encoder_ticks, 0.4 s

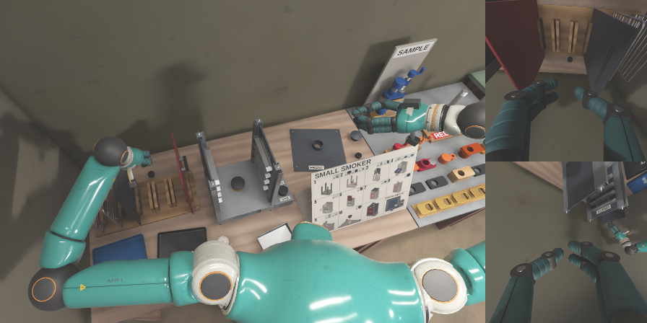R joints 110 92 -59 122 123 -46 -88, 419 -101 551, 44 75 -49, -87 50 -1, 6, tips 0 -12 145, 12 11 146, -12 11 147. L joints 143 131 -117 120 -95 84 127, 359 527 332, 39 14 -91, -35 94 0, 24, tips 0 21 145, 12 -20 147, -12 -20 147. Torso joints 470. Base. Camera -69 170 1109, 51 3 -86, 6 -100 1
3298,3099,1374,3431,3446,1520,1042,6,0,-12,145,12,11,146,-12,11,147,3671,3537,713,3415,962,2999,3488,24,0,21,145,12,-20,147,-12,-20,147,470,0,0,2048

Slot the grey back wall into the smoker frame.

3296,3099,1373,3430,3446,1521,1041,6,0,-12,145,12,11,146,-12,11,147,3577,3629,748,3352,942,2893,3328,24,0,21,145,12,-20,147,-12,-20,147,471,0,0,2048
